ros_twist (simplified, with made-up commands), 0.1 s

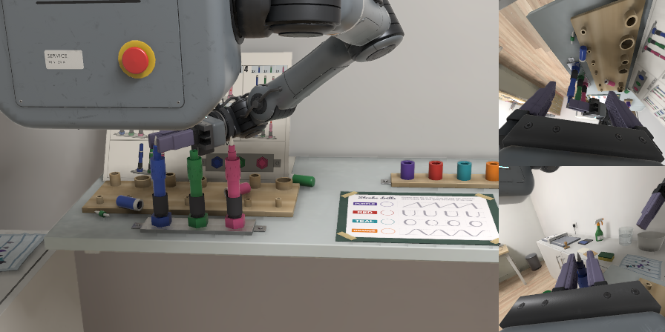R 366 66 173, -73 69 -3, 69 73 1, 21. L 456 215 200, -26 -55 -79, 90 -43 0, 94. Base. Camera -1018 -364 621, 93 17 -33, 17 -98 -4

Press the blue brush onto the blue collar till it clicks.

right_twist: {linear: {x: 0.000, y: 0.000, z: 0.000}, angular: {x: 0.00, y: 0.00, z: 0.00}}
right_gripper: {position: 0.027}
left_twist: {linear: {x: 0.000, y: 0.000, z: 0.000}, angular: {x: 0.00, y: 0.00, z: 0.00}}
left_gripper: {position: 0.094}
cmd_vel: {linear: {x: 0.000, y: 0.000}, angular: {z: 0.00}}
